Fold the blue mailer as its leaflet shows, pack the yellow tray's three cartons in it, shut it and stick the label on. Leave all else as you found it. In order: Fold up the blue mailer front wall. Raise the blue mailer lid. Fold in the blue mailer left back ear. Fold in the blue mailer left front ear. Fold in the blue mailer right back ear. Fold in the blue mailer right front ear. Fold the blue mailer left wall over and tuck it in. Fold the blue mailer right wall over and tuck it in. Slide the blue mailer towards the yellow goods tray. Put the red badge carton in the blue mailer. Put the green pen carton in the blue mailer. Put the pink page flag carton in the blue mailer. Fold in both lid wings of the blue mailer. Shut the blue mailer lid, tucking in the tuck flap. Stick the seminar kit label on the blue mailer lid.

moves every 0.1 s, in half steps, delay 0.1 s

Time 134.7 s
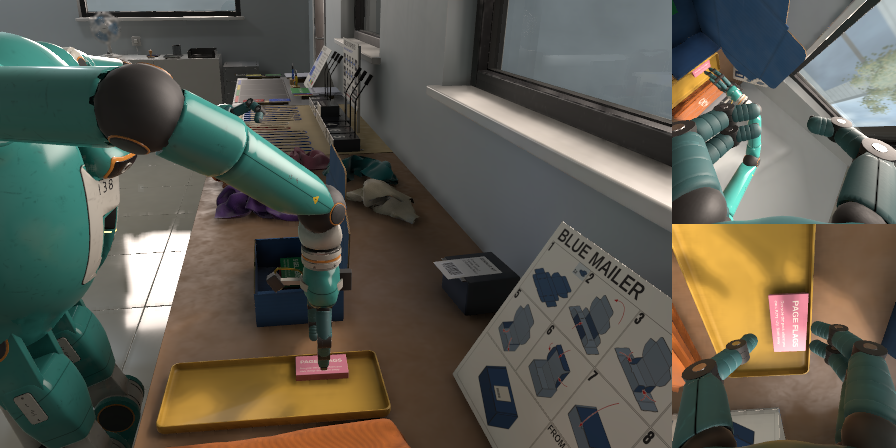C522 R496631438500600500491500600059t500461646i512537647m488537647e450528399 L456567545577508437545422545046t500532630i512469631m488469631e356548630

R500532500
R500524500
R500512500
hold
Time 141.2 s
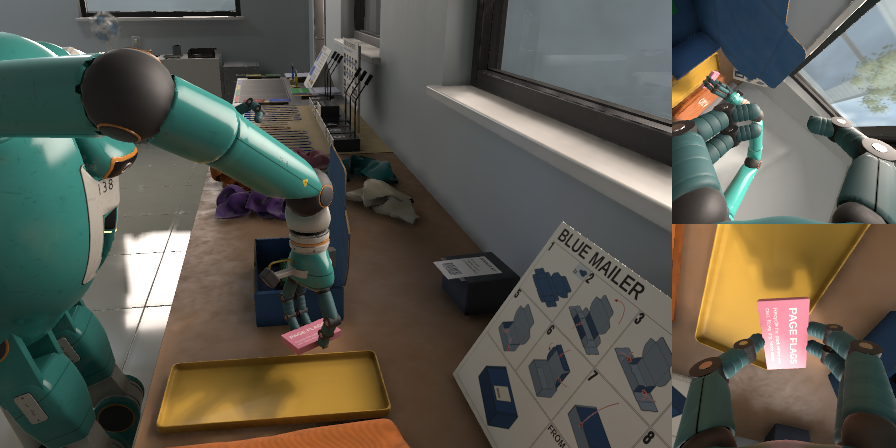C522 R491622442501600499433501574045t500470645i512532647m488532647e448523396 L456567545577508437544422545046t500532630i512469631m488469631e356548630

R472480606500434502500e524490562
R478490609500440502500e525502570
R483496612500446500500e525512577
R485500614500450500500e522516585
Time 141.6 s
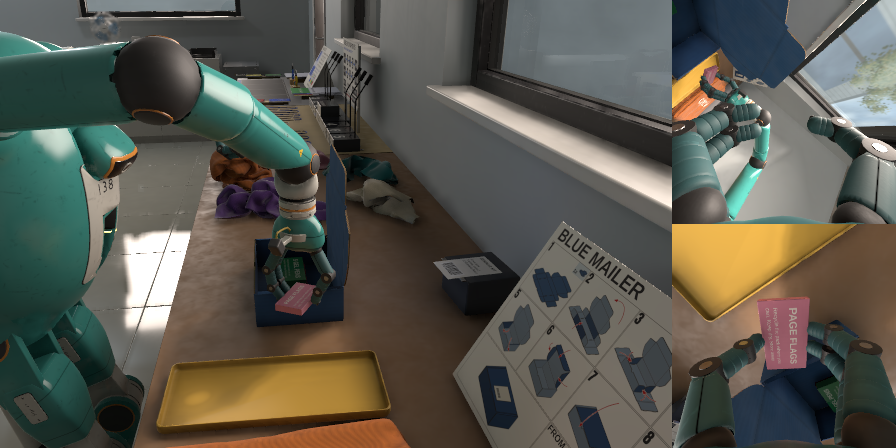C522 R485618468500600500403500526045t500470645i512532647m488532647e454522413 L456568545577508437545422545046t500532630i512469631m488469631e356548630

R487500611500454500500e516516586
R488504597500454500500e510518578
R491526572502466500500e505528562
R493564544502484500500e502548549
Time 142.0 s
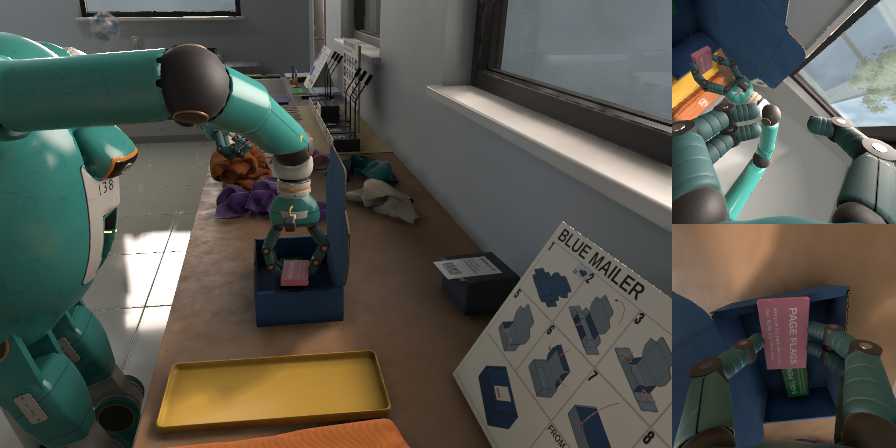C522 R482618489500600499400500494045t500470645i512532647m488532647e457525427 L456567545577508437545422545046t500532630i512469631m488469631e356548630

R497584525e502560536
R498576511e501554524
R498556502e499538515
R500532500
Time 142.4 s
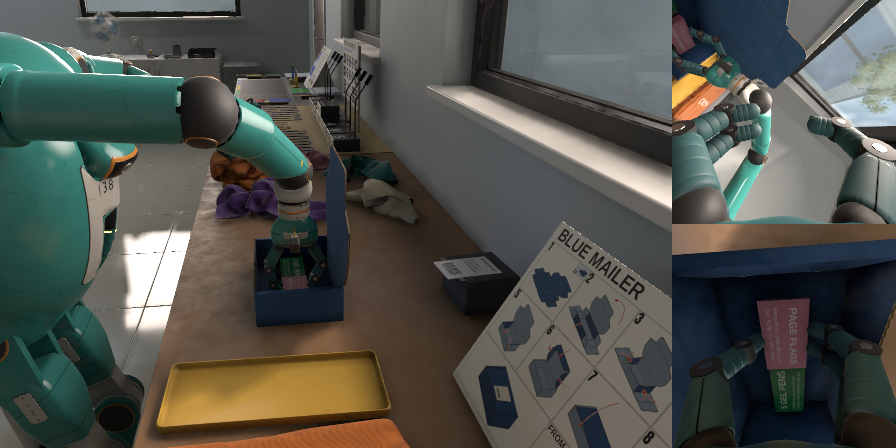C522 R481633496500600499401500487045t500470645i512532647m488532647e457536436 L457568545577508437545422545046t500532630i512469631m488469631e356548630

R500520500
R500514498
R500508500
hold
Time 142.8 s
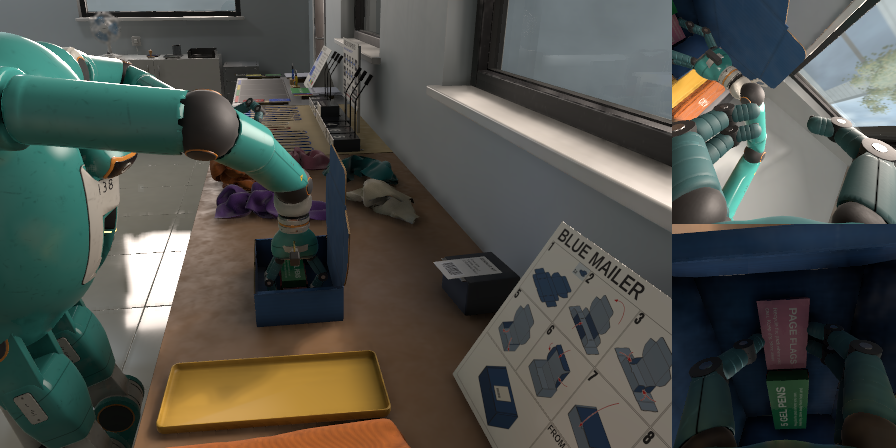C522 R481638496500600500401500487045t500470645i512532647m488532646e457540437 L456567545577508437544422545046t500532630i512469631m488469631e356548630

hold
R500500500
hold
hold
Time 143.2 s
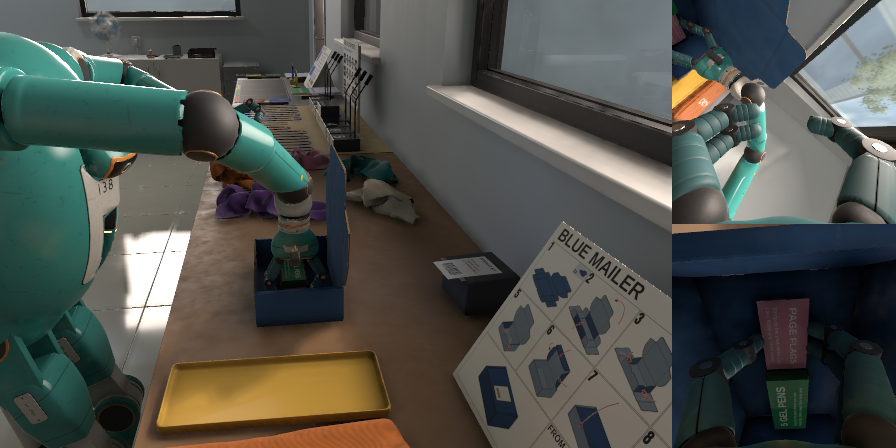C522 R481638496500600500401500487045t500470645i512532646m488532646e457540437 L456568545577508437545422545046t500532630i512469631m488469631e356548630

hold
R500500500500500500500
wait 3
Rt500509498i500492499m500493499
Rt500503500i500498500m500498500
Rt500499500i500501500m500501500
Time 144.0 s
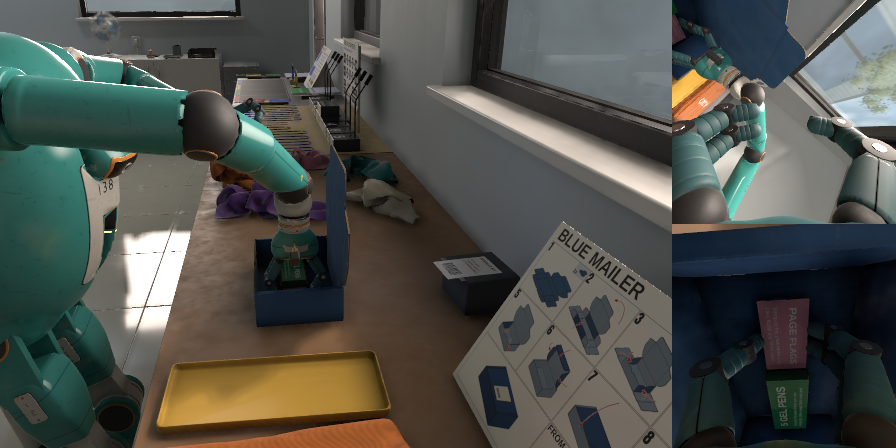C522 R481638496500600500401500487045t500470645i512532647m488532646e457540437 L456567545577508437545422545046t500532630i512469631m488469631e356548630

Rt500498500i500502500m500502500
Rt500497500i500504500m500504500
Rt500495500i500505500m500505500
Rt500494500i500506500m500506500
Ri500504500m500504500
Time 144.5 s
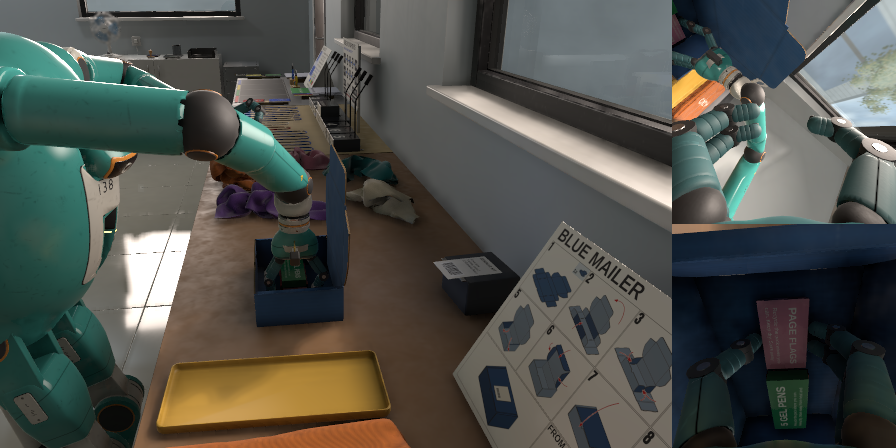C522 R481638496500600500401500487055t500465646i512536647m488536647e457540437 L456567545577508437545422545046t500532630i512469631m488469631e356548630

hold
hold
R500492500
R500460498
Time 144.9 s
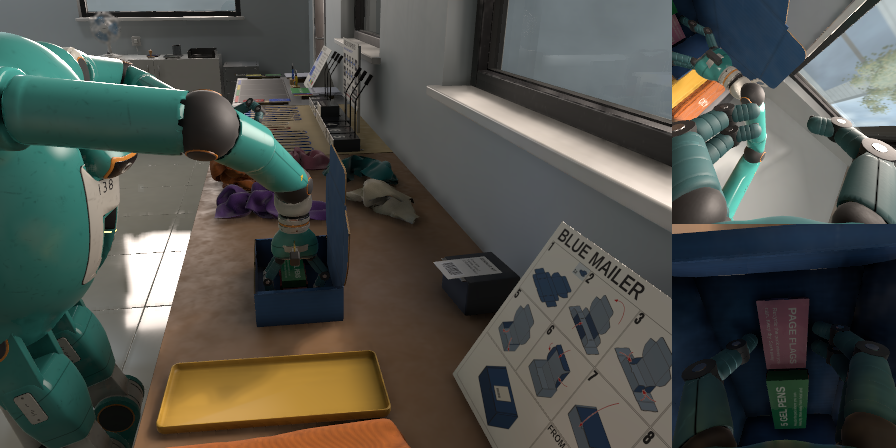C522 R481638496500600500401500487060t500461646i512539647m488539647e457540437 L456567545577508437545422545046t500532630i512469631m488469631e356548630

R499428494i500499500m500499500
R495418485
R488428474e498442464
R486446462e497450458
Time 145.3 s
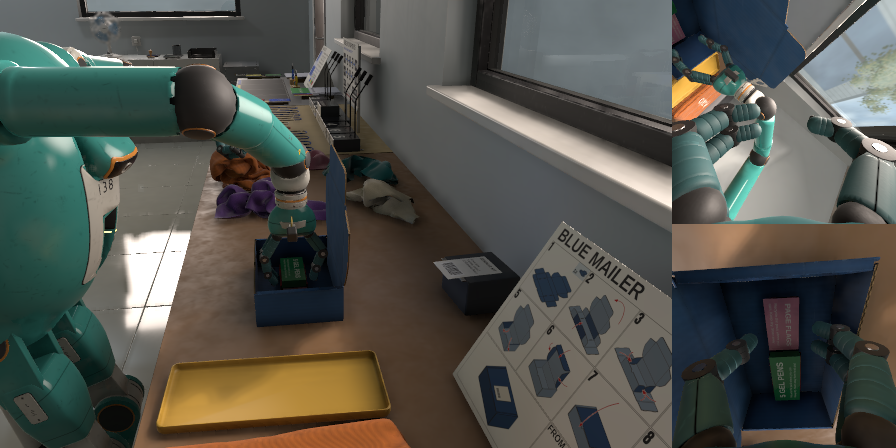C522 R480623493500600500401500487060t500461646i512538647m488538647e457531432 L456567545577508437545422545046t500532630i512469631m488469631e356548630

R485468458
R490488471
hold
R498500500
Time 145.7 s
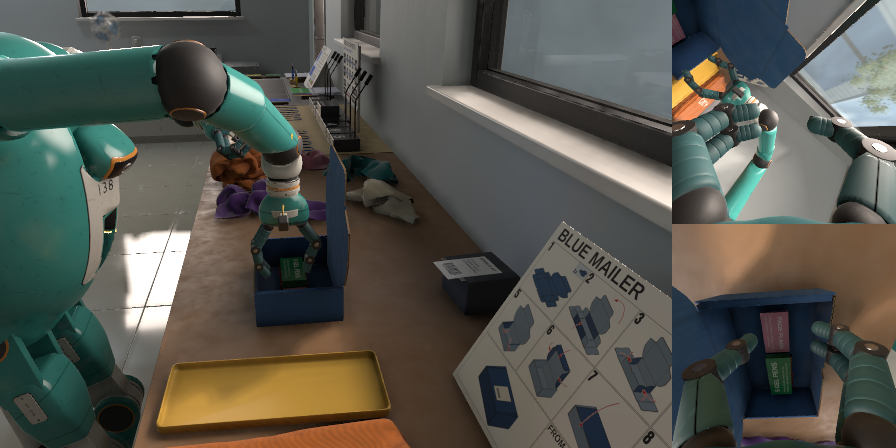C522 R478617486500600500401500487060t500461646i512538647m488538647e456523423 L456567545577508437545422545046t500532630i512469631m488469631e356548630

hold
Rt500499500
Rt500493502i500506502m500506502
Rt500483503i500516502m500518502
Rt500473502i500529501m500527501
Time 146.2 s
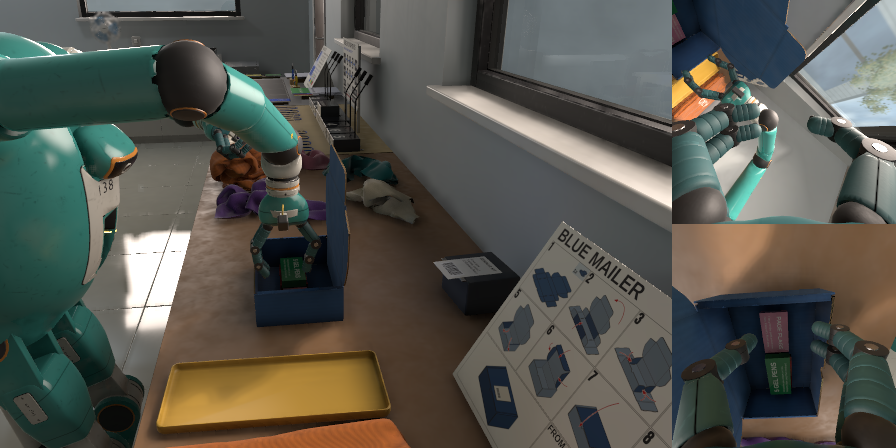C522 R477617486500600500401500487068t500457647i512542648m488542648e456523423 L456567545577508437545422545046t500532630i512469631m488469631e356548630

Rt500472498i500529498m500525499
Rt500481497m500517498
Ri500509498m500511498
Rt500496499
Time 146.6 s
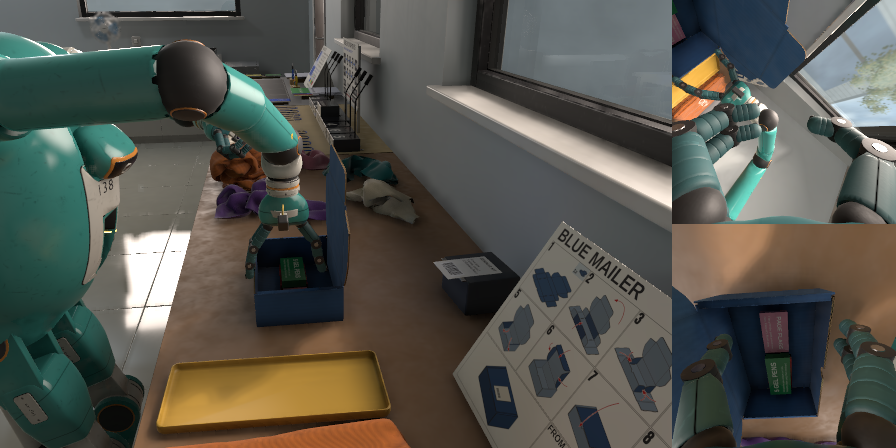C522 R477617486500600500401500487124t500429647i512571647m488568648e456523424 L456567545577508437545422545046t500532630i512469631m488469631e356548630

hold
R502500498t500505500i500495500m500495500 L505500497
R504500489504500499500t500512500i500488500m500488500 L529502482498500502500
R506498482506500501500t500511500i500489500m500489500 L552506466e576512492
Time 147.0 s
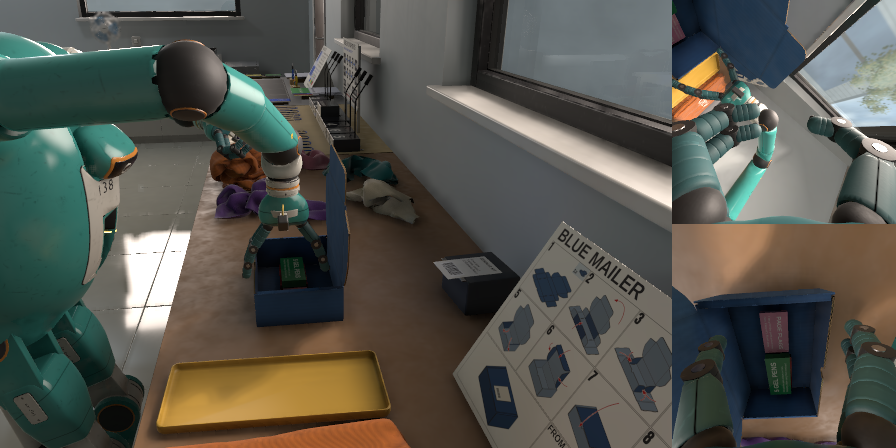C522 R478617486500600500401500487125t500429646i512570647m488570647e456523422 L458568544577508437545423545046t500532630i512469631m488469631e361548630

R508498478509500502500t500509499i500490499m500490499 L568506457497500503500e589522485
R507498476511500502500t500507499i500490499m500490499 L575508451
R507496476513500501500t500506500i500496500m500496500 L580506444497502503500
R506500478513500501500t500506500i500495500m500495500 L582508442497502505500
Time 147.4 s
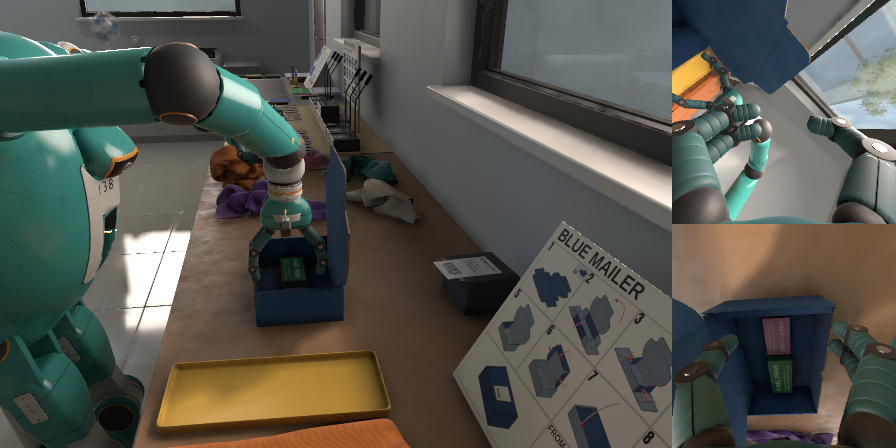C522 R479616482499600506401500487101t500440646i512558647m488558647e455523416 L471569536578508437545424547046t500532630i512469631m488469631e376551627

R506498480513500501500t500498501 L581508440497500505500
R503498485511500502500t500496500i500498500m500498500 L581508440
R502502489511500502500t500502500i500499500m500499500 L577508439
R503502493511500502500t500505500i500496500m500496500 L576508437500500502500
